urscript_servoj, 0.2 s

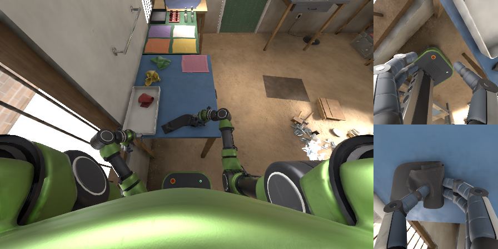R joints -1 0 97 59 -72 107, 522 -72 782, 16 37 -92, -35 -85 -40, 22, tips 0 -19 144, 12 19 146, -12 20 145. L joints 36 -19 132 41 -102 112, 329 312 842, 0 0 -100, 71 -71 0, 65, tips 0 42 146, 12 -41 147, -12 -41 147. Torso joints 589. Base. Head 0 63. Camera 95 0 1575, 45 0 -89, 0 -100 0
servoj([-0.0180, -0.0025, 1.6901, 1.0350, -1.2601, 1.8666]) # right
rq_move(211) # right
set_thumb([0.000, -0.019, 0.144]) # right
set_index([0.012, 0.019, 0.146]) # right
set_middle([-0.012, 0.020, 0.145]) # right
servoj([0.6205, -0.3301, 2.3091, 0.7075, -1.7778, 1.9617]) # left
rq_move(123) # left
set_thumb([0.000, 0.042, 0.146]) # left
set_index([0.012, -0.041, 0.147]) # left
set_middle([-0.012, -0.041, 0.147]) # left
set_torso([0.589])
set_base([0.000, 0.000, 0.0000])
set_head([0.0007, 1.1007])

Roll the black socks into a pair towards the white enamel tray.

servoj([-0.0096, -0.0040, 1.6753, 1.0694, -1.2528, 1.8415]) # right
rq_move(220) # right
set_thumb([0.000, -0.017, 0.144]) # right
set_index([0.012, 0.018, 0.146]) # right
set_middle([-0.012, 0.018, 0.145]) # right
rq_move(122) # left
set_middle([-0.012, -0.040, 0.147]) # left
set_head([0.0025, 1.1003])
